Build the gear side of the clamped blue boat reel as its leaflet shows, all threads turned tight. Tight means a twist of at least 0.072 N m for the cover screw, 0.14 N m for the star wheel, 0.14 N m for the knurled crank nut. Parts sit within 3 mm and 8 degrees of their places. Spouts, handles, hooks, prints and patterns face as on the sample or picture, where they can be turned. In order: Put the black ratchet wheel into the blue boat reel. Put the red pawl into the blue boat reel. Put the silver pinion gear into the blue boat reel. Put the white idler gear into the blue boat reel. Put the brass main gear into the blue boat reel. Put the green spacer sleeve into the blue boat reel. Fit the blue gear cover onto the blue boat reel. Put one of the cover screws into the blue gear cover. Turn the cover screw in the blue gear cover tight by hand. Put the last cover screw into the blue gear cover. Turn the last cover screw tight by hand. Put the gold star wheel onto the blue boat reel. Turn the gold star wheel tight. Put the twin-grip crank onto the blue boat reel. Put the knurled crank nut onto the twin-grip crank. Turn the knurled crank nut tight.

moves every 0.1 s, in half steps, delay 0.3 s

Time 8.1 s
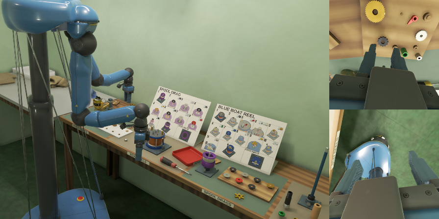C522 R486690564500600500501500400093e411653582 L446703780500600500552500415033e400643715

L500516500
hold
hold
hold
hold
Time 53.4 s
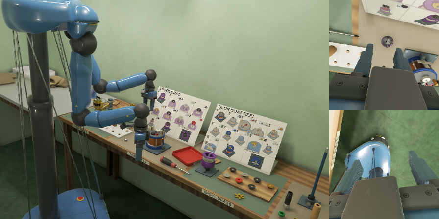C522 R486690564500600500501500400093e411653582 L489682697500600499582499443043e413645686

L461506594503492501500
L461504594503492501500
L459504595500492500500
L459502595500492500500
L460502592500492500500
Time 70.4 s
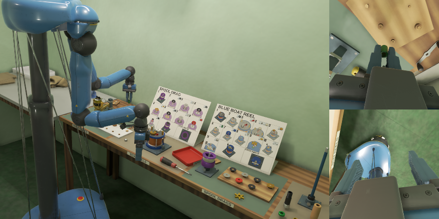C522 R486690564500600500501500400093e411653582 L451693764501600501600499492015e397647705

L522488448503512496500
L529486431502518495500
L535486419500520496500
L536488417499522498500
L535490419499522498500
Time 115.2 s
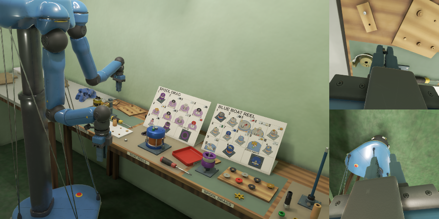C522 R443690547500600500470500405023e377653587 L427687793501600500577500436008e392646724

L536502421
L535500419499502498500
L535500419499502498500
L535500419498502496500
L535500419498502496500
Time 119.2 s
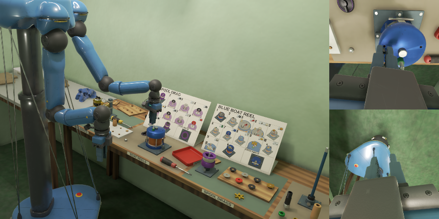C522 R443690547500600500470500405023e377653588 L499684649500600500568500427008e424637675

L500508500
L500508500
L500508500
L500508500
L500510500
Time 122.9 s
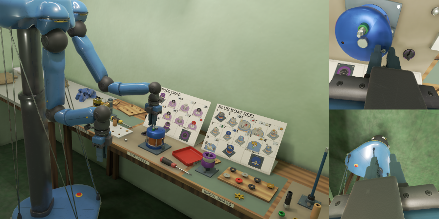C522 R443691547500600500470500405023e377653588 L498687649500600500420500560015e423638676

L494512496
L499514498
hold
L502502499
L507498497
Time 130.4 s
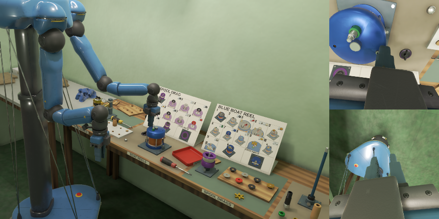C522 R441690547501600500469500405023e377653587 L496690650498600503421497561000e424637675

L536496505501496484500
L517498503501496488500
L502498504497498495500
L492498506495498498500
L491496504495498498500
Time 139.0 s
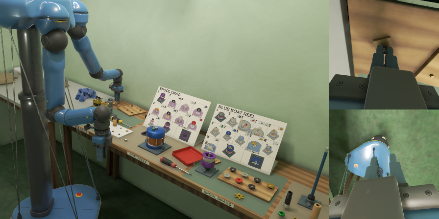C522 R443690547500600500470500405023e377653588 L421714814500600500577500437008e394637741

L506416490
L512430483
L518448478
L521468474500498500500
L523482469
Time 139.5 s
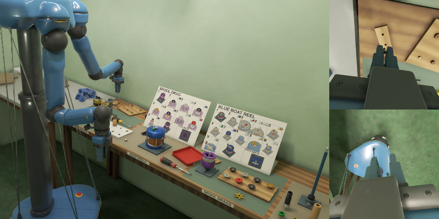C522 R443690547500600500470500405023e377653588 L422693812500600501577500437008e393639738

L530488452499498498500
L542486434499498498500
L546490425499496498500
L545492423498496496500
L544494421498496496500
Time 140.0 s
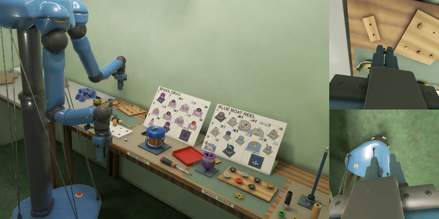C522 R443690548500600500470500405023e377653588 L429686802500600500578500438008e395642732

L544496421498496496500
L545496423500496496500
L545496423
L544494424499496498500
L545494423498496496500
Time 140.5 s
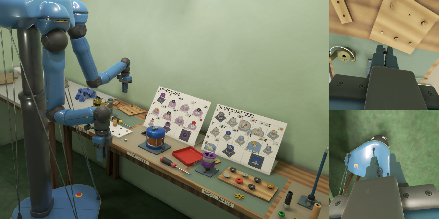C522 R443690547500600500470500405023e377653588 L442684780503600500581498441008e395647719

L544496421498496496500
L543496422498496496500
L545494423498496496500
L545494423498496496500
L545494423
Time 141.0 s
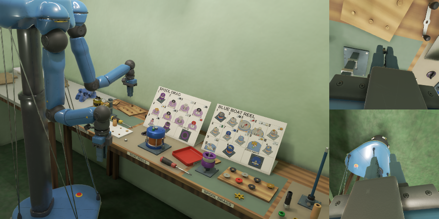C522 R443691547500600500470500405023e377653588 L454683758506600501583496444008e394650709

L545496423499496498500
L544496421500496496500
L543494422500496496500
L544494424498496496500
L545494423498496496500
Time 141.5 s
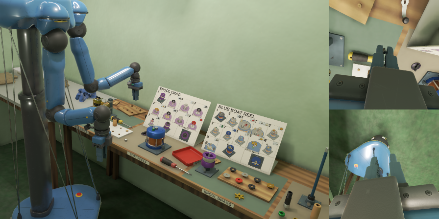C522 R443690547500600500470500405023e377653588 L466682736508600501585494447008e395650703

L545496423498496496500
L545494423498496496500
L545494423
L544496421499496498500
L544496421
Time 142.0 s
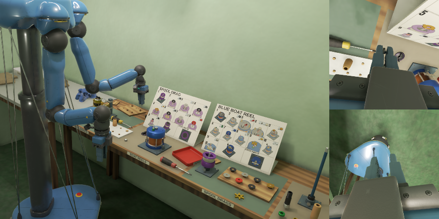C522 R443690547500600500470500405023e377653588 L479680715511599501587491451008e398650698

L543498422498496501500
L544498424499496503500
L544498424499496503500
L544498424497496504500
L543498422498496505500
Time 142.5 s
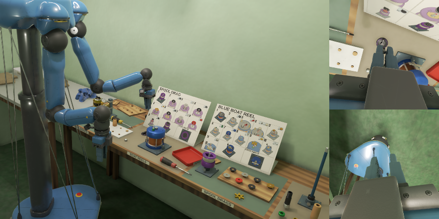C522 R443690547500600500470500405023e377653588 L491680692511599501588491454008e407647693

L543500422498496505500
L543500422500496504500
L543500422500496504500
L543500422498496505500
L539502424
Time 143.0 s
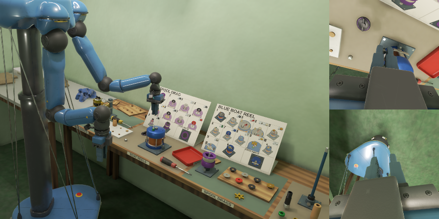C522 R443690547500600500470500405023e377653588 L503680671506600501591495458008e421641685

L534504426499498503500
L526508425499496503500
L518508431499496503500
L510506460
L503502488
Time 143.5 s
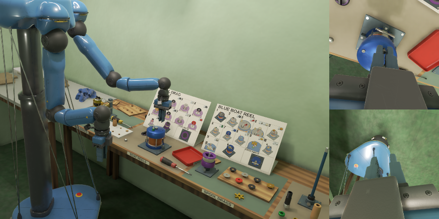C522 R443691547500600500470500405023e377653588 L513681649501600501592499461008e435629674

hold
L499498503
hold
hold
L500506478
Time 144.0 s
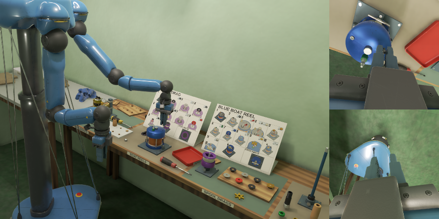C522 R443691547500600500470500405023e377653588 L515682642500600500593500462008e440623669

L500512462
L500508471
hold
L500500500
hold
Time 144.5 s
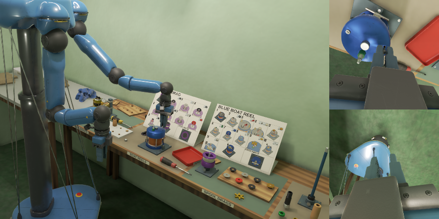C522 R443691547500600500470500405023e377653588 L515684637500600500593500462008e441621667

hold
hold
L500502500
L500506500
L500508500
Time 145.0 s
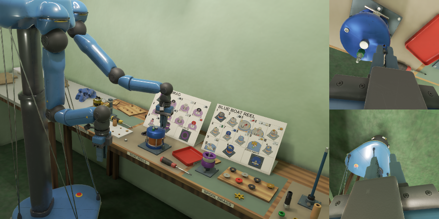C522 R443690548500600500470500405023e377653588 L515684636500600500593500462008e441620666

L498510501
L498510501
L500510500
L500508500
L500508500
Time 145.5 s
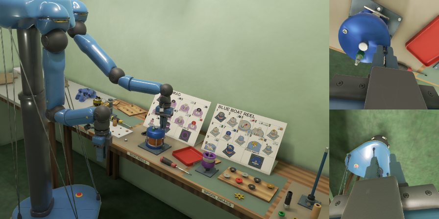C522 R443691547500600500470500405023e377653588 L515686636500600500593500462008e441620666

L500510500
L502510499
L500508500
hold
hold
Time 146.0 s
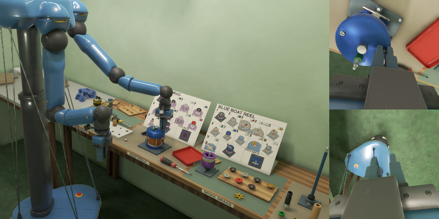C522 R443691547500600500470500405023e377653588 L515689636500600500593500462008e441620666

L500502500500530500500
L500502500498562501500
L500502500498588501500
L500502500500606500500
L500502500500612500500
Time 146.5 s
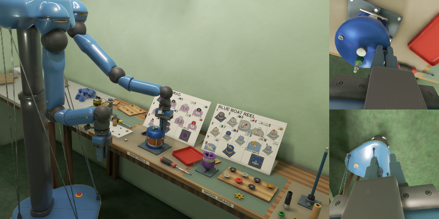C522 R443690547500600500470500405023e377653588 L515689636500600500585500448008e441619666

L500502500500614500500
L500502500500614500500
L500502500500614500500
L500502500500614500500
L500502500500614500500
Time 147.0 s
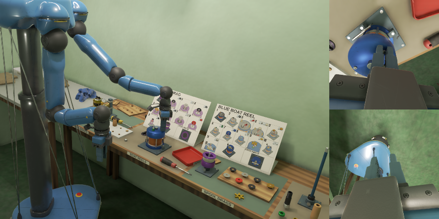C522 R443690547500600500470500405023e377653588 L515689637500600500502500400008e441619666

L500500500500614500500
L500500500500614500500
L500500500500614500500
L500500500500606500510
L500500500500576500507
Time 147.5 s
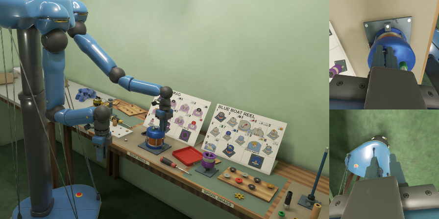C522 R443690547500600500470500405023e377653588 L515689637500600500418500442008e441620666

L500498500500542500500
L500498500500518500500
hold
hold
hold
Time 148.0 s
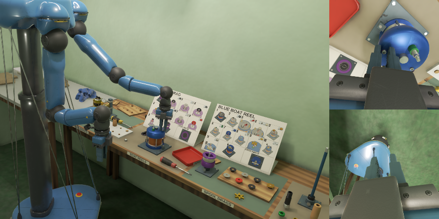C522 R443691547500600500470500405023e377653587 L515689637500600500402500521015e441620666

hold
L500492500
L502484499500500500485
L514488502
L529496506
L525502510
L513504509
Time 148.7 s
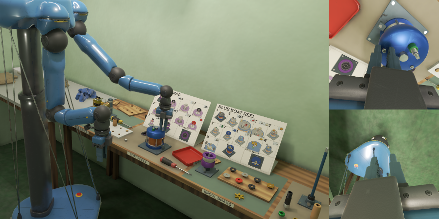C522 R443691547500600500470500405023e377653588 L515688637500600500402500521015e441620666

L505510506
L499512503
hold
L496502500
L494500501
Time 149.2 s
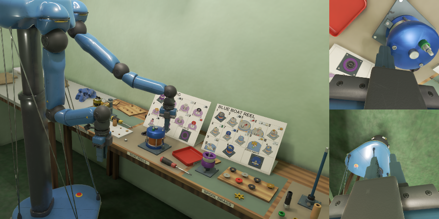C522 R443691547500600500470500405023e377653588 L520688639500600500402500521000e447612666

L488502499
L489500490
L487500477
L485500469
L487500468
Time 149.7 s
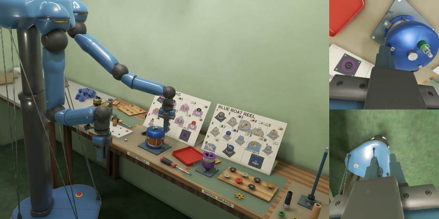C522 R443691547500600500470500405023e377653588 L519690639500600500402500521000e445615666

L497500479
L505498496
L510496522
L510500540
L502502532
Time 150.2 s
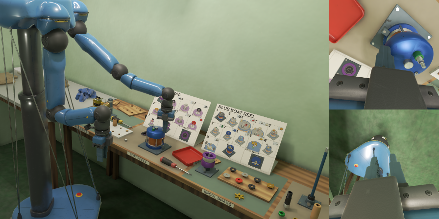C522 R443691547500600500470500405023e377653588 L518690633500600500402500521000e446613663

L490500511
L487498491
L486498476
L486498467
L487498468
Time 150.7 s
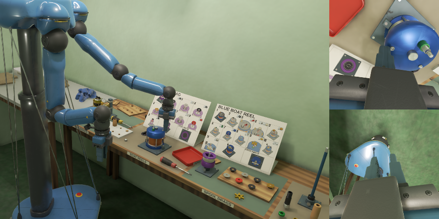C522 R443691548500600500470500405023e377653588 L519690639500600500402500521000e445615666

L497498479
L504496494
L509496520
L510500540
L501502530
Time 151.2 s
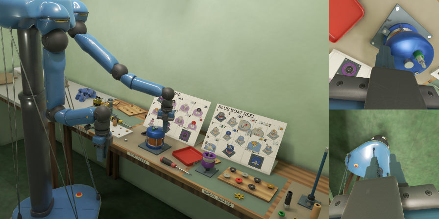C522 R443691547500600500470500405023e377653588 L518690633500600500402500521000e446613663

L490502511
L489500490
L487498477
L485498469
L488498470
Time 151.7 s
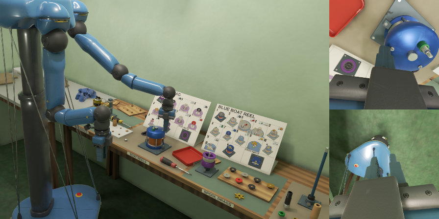C522 R443691548500600500469500405023e377653587 L519690639500600500402500521000e445615666

L496498478
L504496494
L509496520
L510500540
L502502532
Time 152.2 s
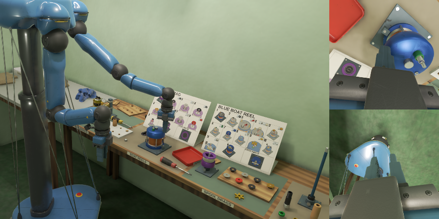C522 R443691547500600500470500405023e377653588 L518690633500600500402500521000e446613663

L490502511
L489500490
L487500477
L487500468
L487498468
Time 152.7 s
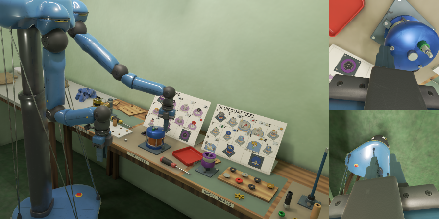C522 R443691548500600500469500405023e377653587 L519690639500600500402500521000e445615666

L496498478
L504498489
L505496497
hold
hold
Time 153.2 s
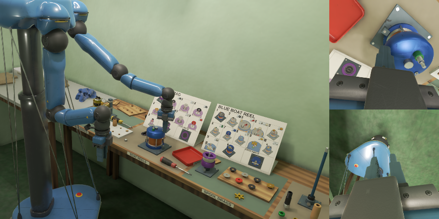C522 R443691547500600500470500405023e377653588 L518690633500600500402500521000e446613663

hold
L504500522
L506500541
L499500531
L489500510
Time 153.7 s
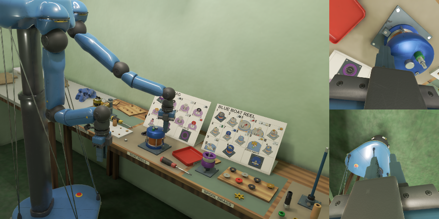C522 R443691547500600500470500405023e377653587 L519689633500600500402500521000e447610663

L489500492
L489500477
L487500468
L488500470
L496500478
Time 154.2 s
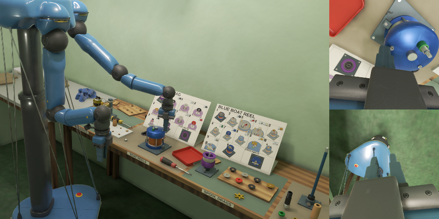C522 R443691548500600500470500405023e377653588 L519690639501600500402501521000e445615666

L505498491
L510498511495500503500
L509500524490500502500
L503502521492500502500
L498502510
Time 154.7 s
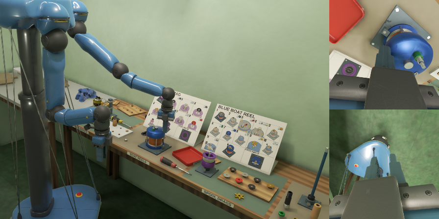C522 R443690547500600500469500405023e377653588 L518690633500600500402500521000e447611663

L489502505
L478504506501500502500
L469504504500500504500
L458506505502500508500
L454506497
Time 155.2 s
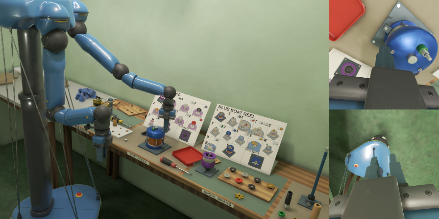C522 R443690548500600500469500405023e377653588 L519690637499600495402500521000e446615667

L454506487
L452506479
L451506472
L451506468
L450506464
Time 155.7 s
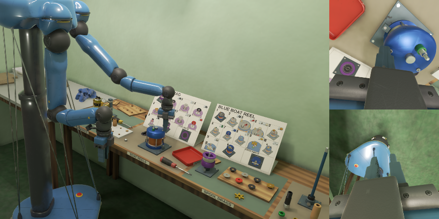C522 R445691548499600500470500405023e378653588 L518690637501600495402502520000e442620668

L450506464
hold
hold
hold
L467506478493502512500
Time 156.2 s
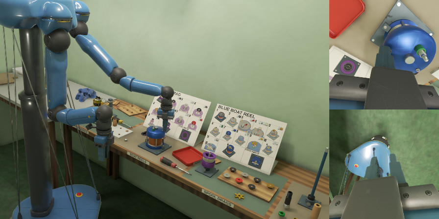C522 R445691549499600500470499405023e378653588 L518690637502600497402503520000e441620667

L484504490494502510500
L498500496501500506500
L510496498504500505500
L509496496504500503500
hold
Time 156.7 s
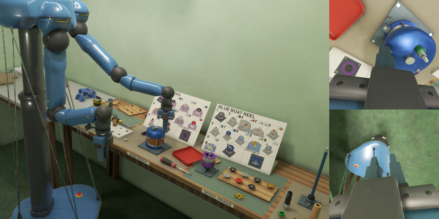C522 R443691548500600500469500405023e377653587 L518690636501600497402502521000e443618666

hold
hold
hold
hold
hold
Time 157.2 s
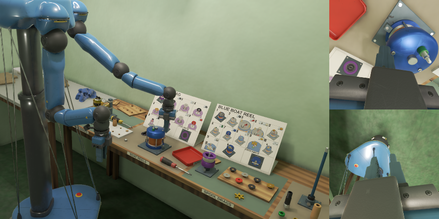C522 R443691547500600500469500405023e377653587 L520689636500600500402500521000e447611664

L500498500
hold
hold
hold
hold
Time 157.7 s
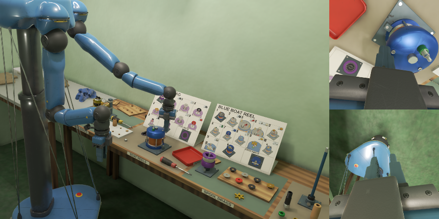C522 R443691547500600500470500405023e377653588 L520689636500600500402500521000e447611665

L497480499
L499460498
L497448499500498500500
L493444499500494500540
L473462491500482500540
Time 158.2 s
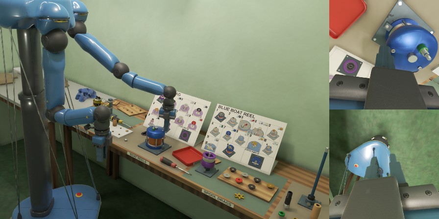C522 R443691547500600500470500405023e377653588 L520687636500600500402500521000e446613665

L453482480501464502540
L431498471501446502540
L415506465500434500540
L407510462500430500540
L407512462498428501540
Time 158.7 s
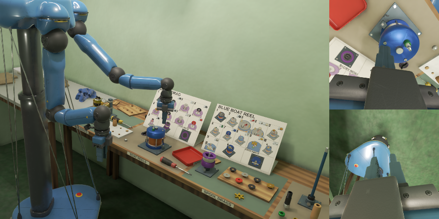C522 R443691547500600500470500405023e377653588 L514676634500600500400500506000e440620665

L407514462498428501534
L409518463501430502500
L423526468501440502500
L439534474498452501500
L464538484498472501500
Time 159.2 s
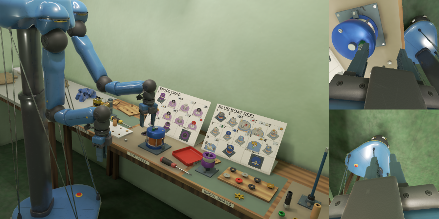C522 R443690547500600500470500405023e377653587 L489679624501600500418500443065e422636665

L488536494501490502500
L497522499
L500508500500500500500
hold
hold
